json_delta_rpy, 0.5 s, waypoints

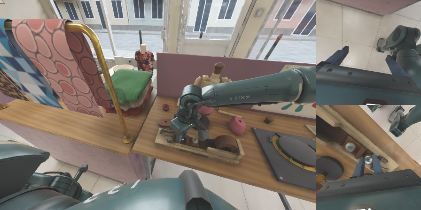R 380 -10 828, 1 0 -100, -78 63 0, 23. L 105 340 607, -1 0 -100, -1 -100 0, 110. Base. Camera 111 22 1223, 73 19 -65, 26 -97 0

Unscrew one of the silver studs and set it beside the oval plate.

{"right": {"position": {"x": -0.1, "y": 0.4, "z": -0.2}, "rotation": {"roll": -0.2, "pitch": 0.3, "yaw": 68.0}, "grip": 0.00}, "left": {"position": {"x": -0.1, "y": 0.0, "z": 0.0}}, "base": {"forward": -0.2, "left": 0.1, "turn_left": 0.0}}
